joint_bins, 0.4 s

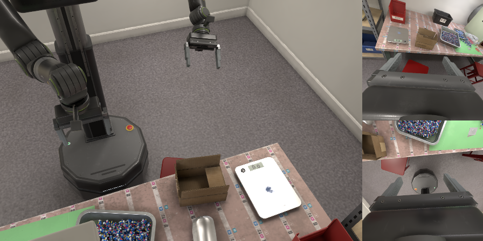R joints 49 -17 69 -7 -116 20, 588 -9 334, 0 0 -100, 0 -100 0, 110. L joints -43 58 108 -8 10 -113, 337 458 272, 87 -25 -43, -18 -96 20, 110. Torso joints 902. Camera 1187 46 1044, -60 23 -76, 34 94 2

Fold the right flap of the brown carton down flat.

129 128 128 128 127 128 255 127 130 129 135 127 122 255 104
